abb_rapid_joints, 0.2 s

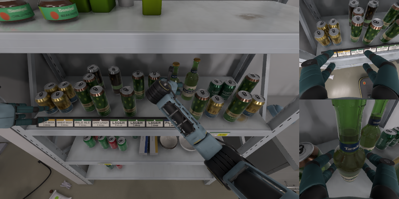R joints 40 1 -41 85 -28 -87 150, 651 -113 140, 78 -39 -49, -45 -89 0, 57, tips 19 -36 131, 19 37 131, -19 38 131, -19 -37 131. L joints -6 36 43 137 60 -99 88, 419 398 208, 69 -11 -71, -15 -99 1, 71, tips 19 43 131, 19 -44 131, -19 -43 131, -19 44 131. Torso joints 933. Base. Head 0 45. Camera 137 2 556, 70 0 -71, 0 -100 0
T_ROB_R: MoveAbsJ [40.3,1.2,-40.8,85.1,-27.9,-87.3,150.4], vmax, fine, tool0;
T_ROB_R: g_MoveTo 56.8;
T_ROB_R: Set_thumb [18.8,-35.9,130.5];
T_ROB_R: Set_index [18.6,37.1,131.2];
T_ROB_R: Set_middle [-18.6,37.5,131.2];
T_ROB_R: Set_ring [-18.6,-36.5,131.0];
T_ROB_L: MoveAbsJ [-6.1,35.9,43.0,137.0,60.2,-99.0,88.1], vmax, fine, tool0;
T_ROB_L: g_MoveTo 70.8;
T_ROB_L: Set_thumb [18.8,43.3,130.7];
T_ROB_L: Set_index [18.6,-43.7,131.2];
T_ROB_L: Set_middle [-18.6,-43.3,131.1];
T_ROB_L: Set_ring [-18.6,43.6,131.2];
Set_torso [933.5];
Set_base [0.0,0.0,0.0];
Set_head [0.0,45.1];

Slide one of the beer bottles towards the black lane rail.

T_ROB_R: MoveAbsJ [39.9,-0.1,-42.1,84.4,-30.6,-90.4,153.4], vmax, fine, tool0;
T_ROB_R: g_MoveTo 41.9;
T_ROB_R: Set_thumb [18.8,-12.9,125.5];
T_ROB_R: Set_index [18.6,2.1,121.2];
T_ROB_R: Set_middle [-18.6,0.9,120.7];
T_ROB_R: Set_ring [-18.6,-2.6,121.1];
T_ROB_L: MoveAbsJ [-6.2,35.9,43.1,137.1,60.3,-99.0,88.2], vmax, fine, tool0;
T_ROB_L: g_MoveTo 70.9;
T_ROB_L: Set_thumb [18.8,43.1,130.7];
T_ROB_L: Set_index [18.6,-43.4,131.2];
T_ROB_L: Set_middle [-18.6,-43.9,131.3];
T_ROB_L: Set_ring [-18.6,43.3,131.2];
Set_base [0.0,-0.1,0.0];
Set_head [0.0,45.0];
